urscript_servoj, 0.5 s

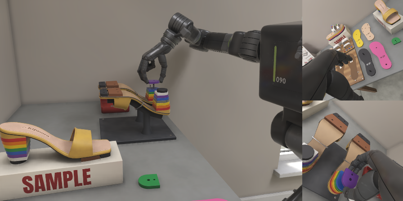R joints 113 87 -90 135 73 -79 54, 392 -336 167, 0 0 -100, 100 -10 0, 38, tips 15 19 124, 23 72 125, 6 71 125, -10 43 56, -22 42 51. L joints 119 71 -58 133 100 -107 63, 324 264 316, 0 0 -100, -100 0 0, 96, tips 15 12 123, 21 -106 124, 4 -106 125, -13 -107 122, -28 -104 102. Torso joints 216. Base. Camera 708 534 343, -32 -91 -27, -94 33 1
servoj([1.9739, 1.5263, -1.5663, 2.3544, 1.2663, -1.3791, 0.9491]) # right
rq_move(154) # right
set_thumb([0.015, 0.019, 0.124]) # right
set_index([0.023, 0.072, 0.125]) # right
set_middle([0.006, 0.071, 0.125]) # right
set_ring([-0.010, 0.043, 0.056]) # right
set_little([-0.022, 0.042, 0.051]) # right
servoj([2.0823, 1.2312, -1.0055, 2.3234, 1.7382, -1.8664, 1.0943]) # left
rq_move(0) # left
set_thumb([0.015, 0.012, 0.123]) # left
set_index([0.021, -0.106, 0.124]) # left
set_middle([0.004, -0.106, 0.125]) # left
set_ring([-0.013, -0.107, 0.122]) # left
set_little([-0.028, -0.104, 0.102]) # left
set_torso([0.216])
set_base([0.000, 0.000, 0.0000])

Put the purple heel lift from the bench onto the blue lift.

servoj([1.9623, 1.5310, -1.5730, 2.3583, 1.2521, -1.3666, 0.9523]) # right
rq_move(193) # right
set_thumb([0.015, 0.031, 0.122]) # right
set_index([0.023, 0.066, 0.124]) # right
set_middle([0.006, 0.063, 0.123]) # right
set_ring([-0.010, 0.044, 0.056]) # right
set_base([0.000, 0.000, -0.0001])
